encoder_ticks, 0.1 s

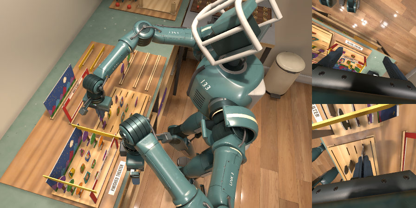R joints 100 -1 -109 60 -71 79 -18, 531 33 139, 0 0 -100, 97 -25 0, 2. L joints 123 71 -92 114 -67 112 -133, 350 327 328, 0 0 -100, 0 100 0, 110. Torso joints 375. Base. Camera 314 617 1046, -2 -58 -81, -100 -1 4
3188,2041,810,2734,1235,2945,1845,2,3451,2857,1004,3344,1286,3325,538,110,375,0,0,2048

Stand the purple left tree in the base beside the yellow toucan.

3184,2045,808,2746,1231,2938,1852,0,3450,2857,1004,3344,1286,3325,538,110,375,0,0,2048
